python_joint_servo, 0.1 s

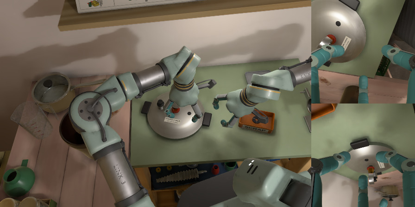R joints 107 46 -96 136 -123 85 153, 426 -127 140, 35 24 -91, -12 97 21, 49, tips 0 -33 147, 29 17 147, -28 16 146. L joints 116 14 -102 97 -96 99 -106, 456 11 185, 0 0 -100, -90 -43 0, 70, tips 0 43 147, 37 -22 146, -38 -21 147. Torso joints 248. Base. Camera -18 187 962, 57 -10 -82, -31 -95 -10
right.servo_j([1.870, 0.807, -1.677, 2.370, -2.148, 1.491, 2.671])
right.gripper.move(0.049)
right.move_thumb(0.000, -0.033, 0.147)
right.move_index(0.029, 0.017, 0.147)
right.move_middle(-0.028, 0.016, 0.146)
left.servo_j([2.032, 0.248, -1.779, 1.687, -1.673, 1.732, -1.858])
left.gripper.move(0.070)
left.move_thumb(0.000, 0.043, 0.147)
left.move_index(0.037, -0.022, 0.146)
left.move_middle(-0.038, -0.021, 0.147)
torso.move(0.248)
base.move(0.000, 0.000, 0.000)

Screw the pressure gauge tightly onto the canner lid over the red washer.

right.servo_j([1.891, 0.811, -1.667, 2.373, -2.108, 1.511, 2.647])
right.gripper.move(0.050)
right.move_thumb(0.000, -0.034, 0.147)
left.servo_j([2.073, 0.275, -1.723, 1.827, -1.642, 1.746, -1.743])
left.gripper.move(0.071)
left.move_index(0.038, -0.023, 0.146)
